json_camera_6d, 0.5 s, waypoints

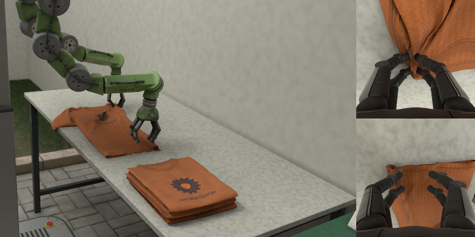R -148 87 1846, -17 94 28, -87 -1 -50, 54, tips 18 -35 147, 18 35 147, -18 34 146, -18 -34 147. L -347 -68 2345, -8 94 34, -99 -2 -17, 1, tips 18 1 146, 18 -16 146, -18 -10 148, -18 6 148. Base. Camera 775, 8 -94 -34
{"right": {"position": [-0.148, 0.087, 1.846], "rotation": [0.469, 0.333, -0.818, -0.866, -0.009, -0.500], "gripper": 0.054, "thumb": [0.018, -0.035, 0.147], "index": [0.018, 0.035, 0.147], "middle": [-0.018, 0.034, 0.146], "ring": [-0.018, -0.034, 0.147]}, "left": {"position": [-0.347, -0.068, 2.345], "rotation": [0.155, 0.350, -0.924, -0.985, -0.016, -0.172], "gripper": 0.001, "thumb": [0.018, 0.001, 0.146], "index": [0.018, -0.016, 0.146], "middle": [-0.018, -0.010, 0.148], "ring": [-0.018, 0.006, 0.148]}, "base": [0.000, 0.000, 0.000]}

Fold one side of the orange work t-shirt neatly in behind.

{"right": {"position": [-0.169, 0.096, 1.837], "rotation": [0.470, 0.325, -0.821, -0.853, -0.072, -0.517], "gripper": 0.053, "thumb": [0.018, -0.034, 0.147], "index": [0.018, 0.035, 0.147], "middle": [-0.018, 0.035, 0.146], "ring": [-0.018, -0.035, 0.147]}, "left": {"position": [-0.348, -0.065, 2.345], "rotation": [0.156, 0.347, -0.925, -0.985, -0.020, -0.173], "gripper": 0.000, "thumb": [0.018, -0.024, 0.130], "index": [0.018, 0.020, 0.125], "middle": [-0.018, 0.030, 0.121], "ring": [-0.018, -0.032, 0.120]}, "base": [0.000, 0.000, 0.000]}
